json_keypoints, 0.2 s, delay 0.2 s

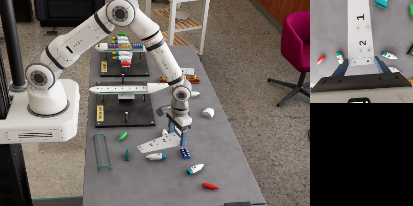R 571 -118 112, -1 0 -100, -39 92 0, 79. Base. Camera 288 -1293 1073, 13 82 -55, 99 -12 5
{"arm": {"points": [571.8, -117.2, 232.0, 590.4, -163.2, 112.1, 551.8, -72.1, 112.0]}, "base": [0.0, 0.0, 0.000]}

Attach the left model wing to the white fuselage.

{"arm": {"points": [555.2, 9.2, 243.9, 584.5, -23.8, 123.7, 525.2, 42.8, 124.1]}}
